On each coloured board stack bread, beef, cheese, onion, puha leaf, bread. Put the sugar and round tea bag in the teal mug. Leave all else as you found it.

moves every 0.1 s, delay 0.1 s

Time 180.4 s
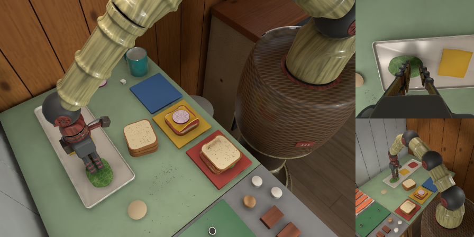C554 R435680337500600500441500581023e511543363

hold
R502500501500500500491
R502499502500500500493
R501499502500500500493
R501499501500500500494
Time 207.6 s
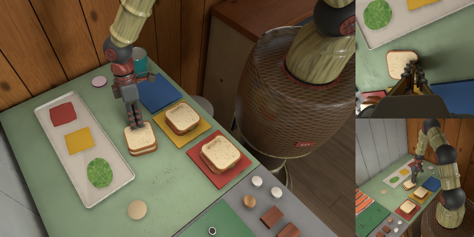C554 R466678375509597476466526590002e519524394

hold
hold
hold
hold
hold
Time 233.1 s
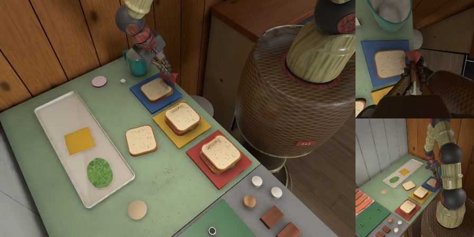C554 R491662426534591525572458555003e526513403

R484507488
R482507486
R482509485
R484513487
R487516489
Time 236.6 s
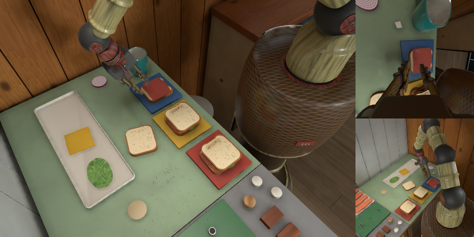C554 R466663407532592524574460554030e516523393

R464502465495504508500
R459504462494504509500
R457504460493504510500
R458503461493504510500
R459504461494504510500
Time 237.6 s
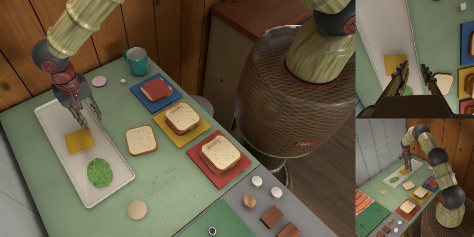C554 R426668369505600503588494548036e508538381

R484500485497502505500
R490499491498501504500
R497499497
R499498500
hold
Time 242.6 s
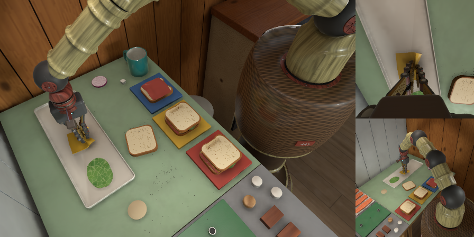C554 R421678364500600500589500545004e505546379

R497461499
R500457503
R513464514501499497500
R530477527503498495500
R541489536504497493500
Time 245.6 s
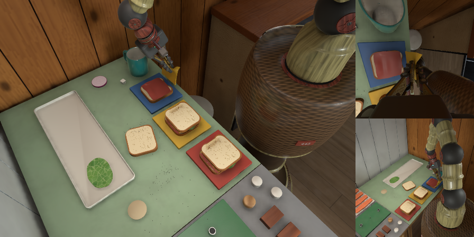C554 R493659429533591526572458555003e530510405

hold
hold
hold
R501499500
R500502499
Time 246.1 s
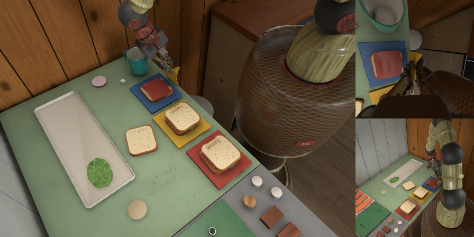C554 R493659428533591526572458555003e530510405

R499506498
R493508493
R487508489
R482507485
R482507484
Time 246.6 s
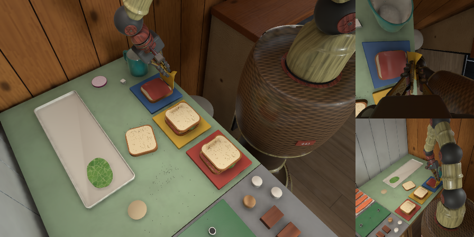C554 R488663425534591526572458555003e525514402

R482509485
R483513487
R486518489
R489519491
R494515494
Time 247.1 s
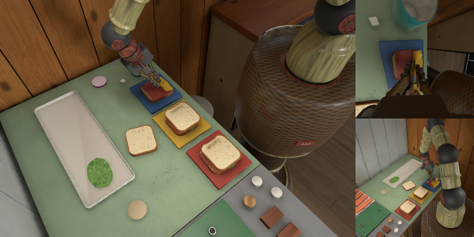C554 R480671418534590526572457554003e518523399

R497509496499500500532
R497502497
R495498496
R494496496
R495498496
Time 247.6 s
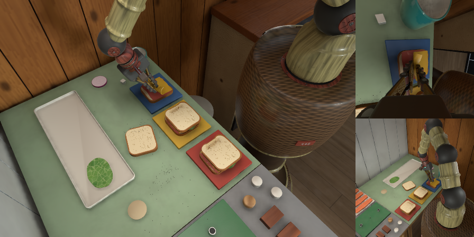C554 R477673416534591525572458555013e516526398

R496498496
R496499497
R498498498
hold
hold
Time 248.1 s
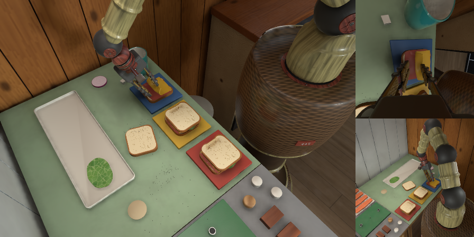C554 R476673415534591525572458555035e516527397

hold
hold
hold
hold
R498498498
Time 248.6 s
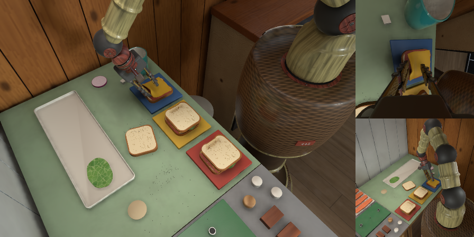C554 R476673415534591525572458555035e516526397

R495495495
R489490491
R486485489
R486478491
R489474496500499501538
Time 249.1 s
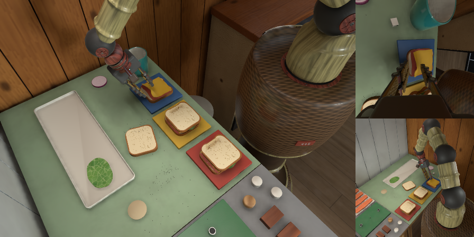C554 R470668411534591525572457555036e516526395

R484479503498495502500
R480490509496491503500
R472500515493488504500
R466504519492486505500
R463505521492484506500
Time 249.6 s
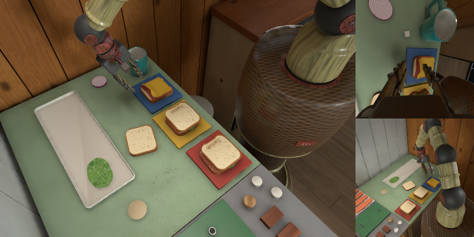C554 R458664415525594522564467569058e516525398

R464505520492484506500
R464505519492484506500
R464505520491484506500
R463505520492484507500
R463505520492484507500
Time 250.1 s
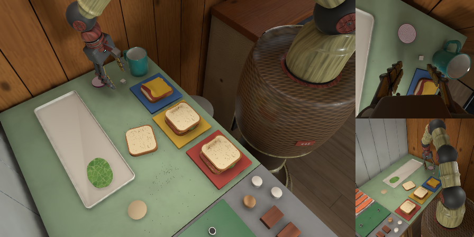C554 R439667425511599512545484588074e511532407

R466505518492485506500
R469504516492486506500
R474503513494488505500
R480502510496491504500
R487501507497494503500
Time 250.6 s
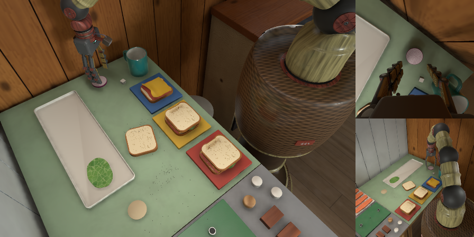C554 R422670433502600501524498597074e507541415

R492499503498496502500
R497499501
hold
hold
hold
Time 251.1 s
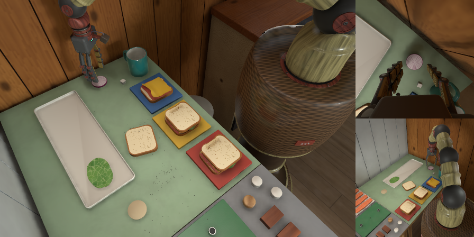C554 R421671434501600500521500598074e507543417

hold
hold
hold
R502498498
hold
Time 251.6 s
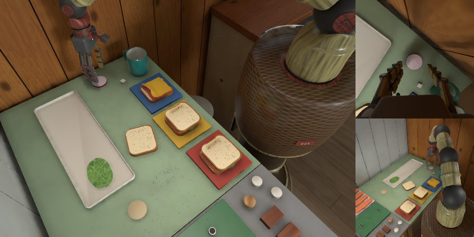C554 R421671434500600500521500598074e507542417

hold
hold
hold
hold
hold
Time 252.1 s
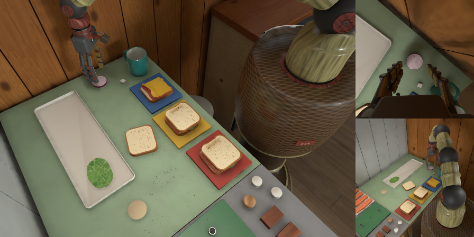C554 R421671434501600500521500598074e507542416

hold
hold
hold
hold
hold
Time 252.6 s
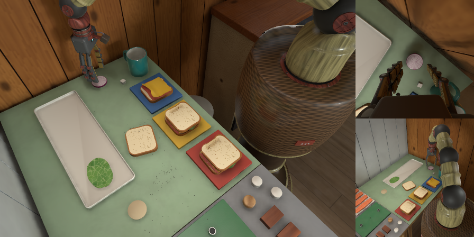C554 R421671434500600500521500598074e507542416

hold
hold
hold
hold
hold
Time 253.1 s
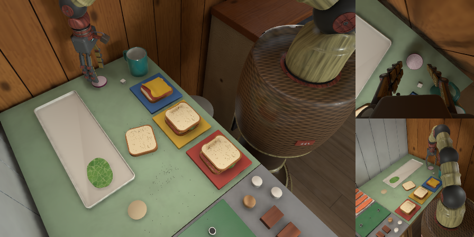C554 R421671434501600500521500598074e507542416

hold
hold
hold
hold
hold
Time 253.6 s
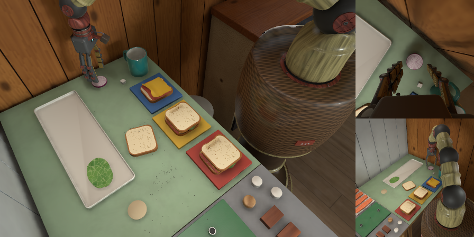C554 R421671434501600500521500598074e507542416

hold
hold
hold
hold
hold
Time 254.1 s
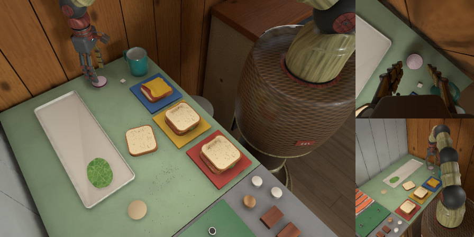C554 R421671434500600500521500598074e507542416

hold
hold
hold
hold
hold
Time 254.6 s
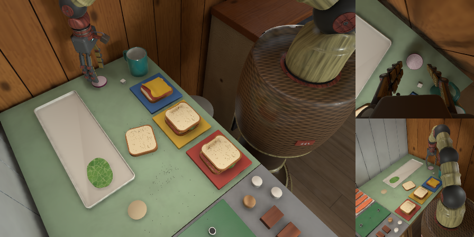C554 R421671434500600500521500598074e507542416

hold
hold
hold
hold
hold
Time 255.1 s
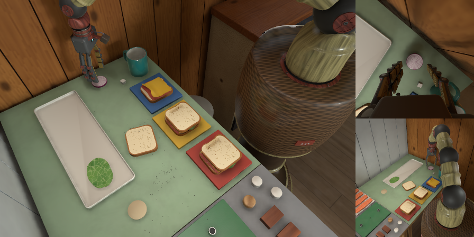C554 R421671434500600500521500598074e507542416

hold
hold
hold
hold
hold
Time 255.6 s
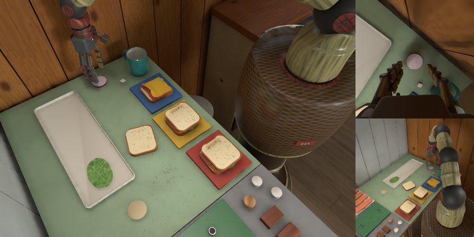C554 R421671434501600500521500598074e507542416

R501501500
R500506500
R500514500
R500520499
R501521499
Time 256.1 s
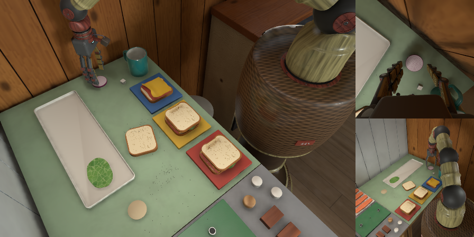C554 R421676434501600500521500598074e505547417

R500518499500500501476
R501513500
R502508500
R501503499
hold
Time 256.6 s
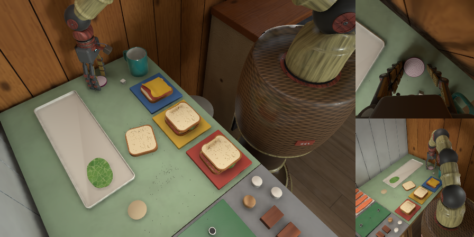C554 R420682434500600500521500598073e504551417

hold
hold
R502502499
hold
hold
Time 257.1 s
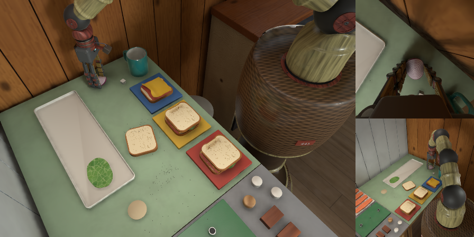C554 R420682434500600500521500598052e504551417

hold
hold
hold
R503499499
R503494499
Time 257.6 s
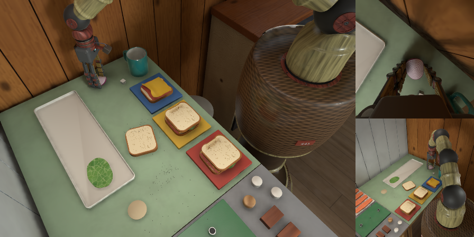C554 R420682434500600500521500598051e504551417

R503484499
R504472498
R513463496500503500500
R523461494500506500500
R533461492500508500500
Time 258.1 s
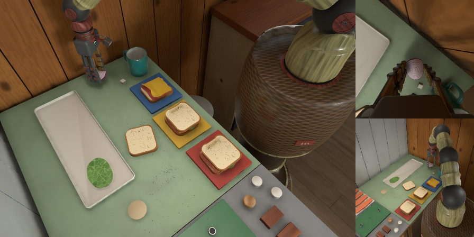C554 R425670433500600500525500597051e509538416

R539462490500509500500
R545469488500510499500
R548477487500511499500
R552489487500513499500
R553499487500514499500
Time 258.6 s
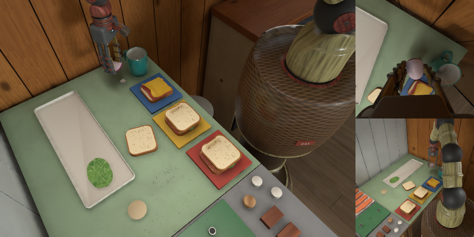C554 R447657428499600500542500591051e524516413

R553508487499513499500
R552512487499512499500
R549514488500512499500
R546513488500511499500
R539510490500509499500
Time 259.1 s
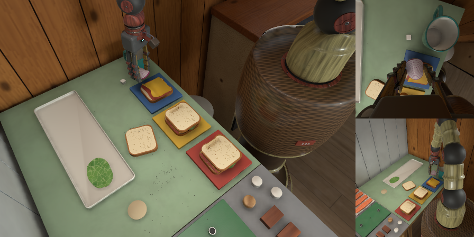C554 R474663421499600500562500578051e533508410

R531507492500507499500
R520504495500505500500
R512503497500503500500
R506500499
R504500499500501499500
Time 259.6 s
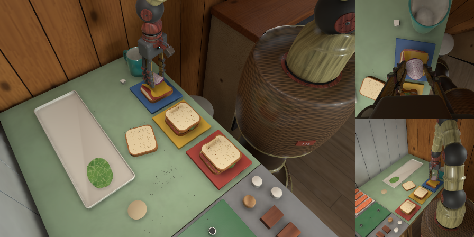C554 R482666420499600500567500574051e536507410

hold
hold
hold
R501498500
hold
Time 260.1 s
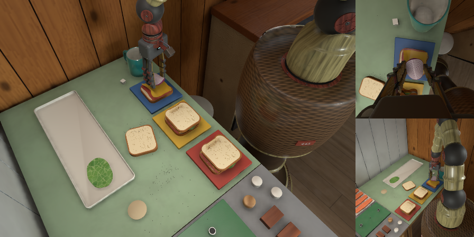C554 R482666419500600500567500574051e536507410

hold
R501502500
R501507499
R501513499
R500516499500500500524
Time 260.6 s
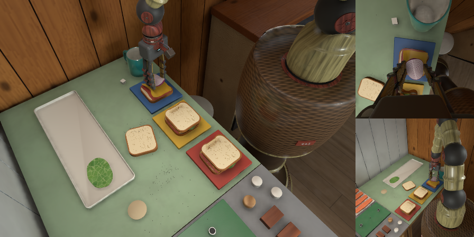C554 R482669419500600500567500574051e534509410

R500515499
R501511499
hold
R502500500
hold
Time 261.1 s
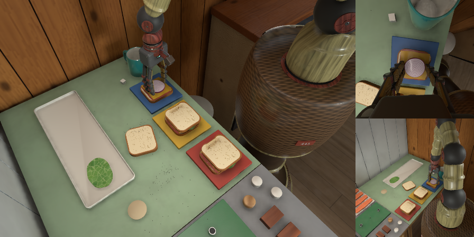C554 R482674419500600500567500574070e531512410

hold
hold
hold
hold
hold
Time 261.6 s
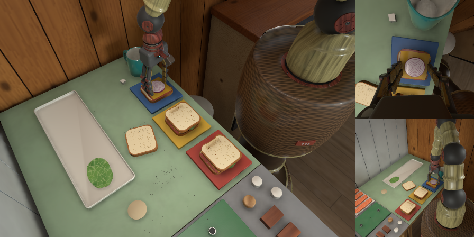C554 R482674419500600500567500574075e531513410

hold
hold
R501494499
R500489499
R498481496500499500500
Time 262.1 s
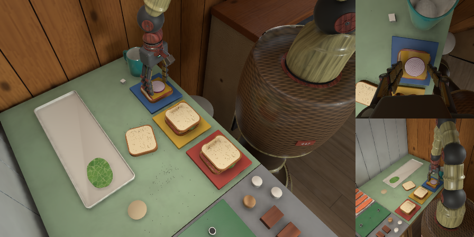C554 R482672419500600500567500574075e532511410

R496476491500498500460
R490479480500492500460
R485488469500486500460
R478496459500482500500
R475499455499480500500
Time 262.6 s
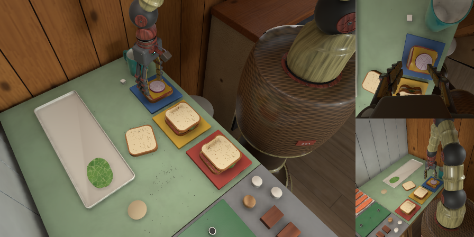C554 R476665408500600501554499584072e533508403

R475501453499480500460
R476500453499480501463
R476500453499480501500
R476500454499480501500
R475501454500480500500
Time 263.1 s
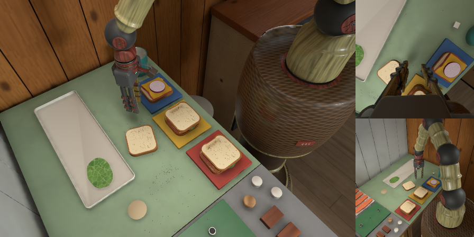C554 R463666384500600500521500598030e527514390

R475501454500480500500
R474500454499480501500
R476501455499480501500
R475500455499480501500
R476501455499481501500
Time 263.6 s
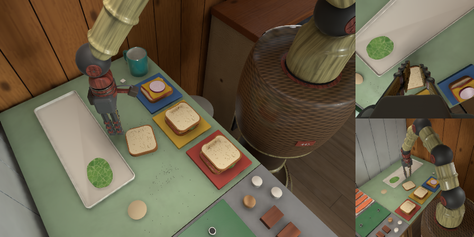C554 R450667360500600501486499599028e521523376

R476500456499481501500
R478500459499482500500
R481500466499485500500
R486499473499488501500
R491498483499492501500
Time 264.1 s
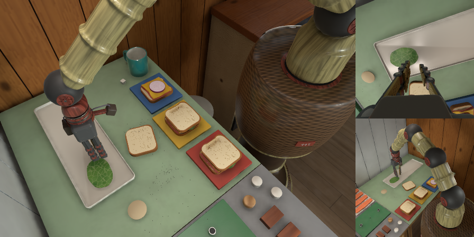C554 R439668341501600500458500591028e516532366

R495498490500495501500
R498499496
hold
R500498500499500500500
hold
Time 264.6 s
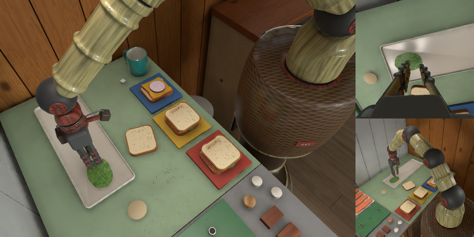C554 R437668337500600500454500589028e516534365

hold
Re495499499
hold
hold
hold
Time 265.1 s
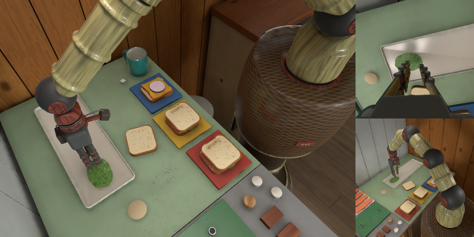C554 R437668337500600500454500589028e515533365

hold
R501498502
R501498503
R501498503
hold
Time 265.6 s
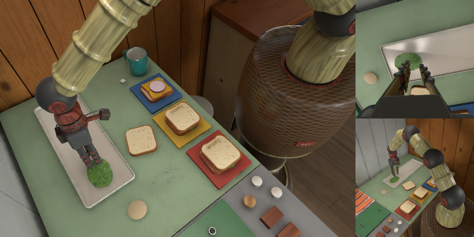C554 R437668338500600500454500589028e515533365

hold
hold
hold
hold
hold
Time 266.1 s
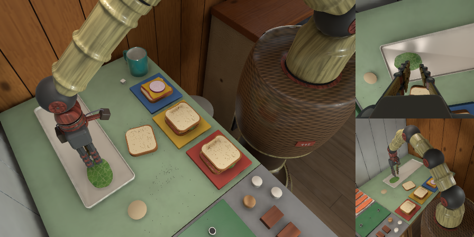C554 R437668338500600500454500589028e515533365

hold
hold
hold
hold
R501502501
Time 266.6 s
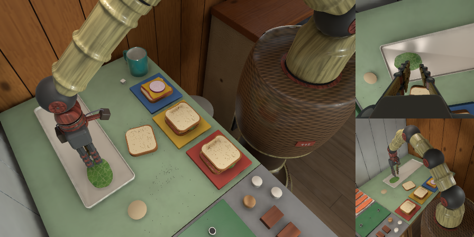C554 R437668338500600500454500589028e515533365

R501506501500499500500
R502514501500498500500
R501519500500497500500
R501521501500497500500
R501519501
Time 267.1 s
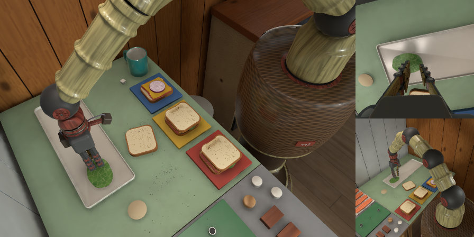C554 R437676338501600500451500587028e513539364

R501513501
R501508501
R501502501
hold
hold
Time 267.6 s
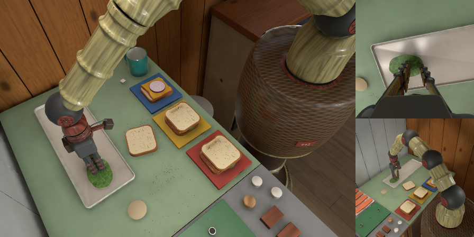C554 R437680338500600500451500587028e512542364

hold
hold
hold
R501501501500500500490
R501502501500500500490
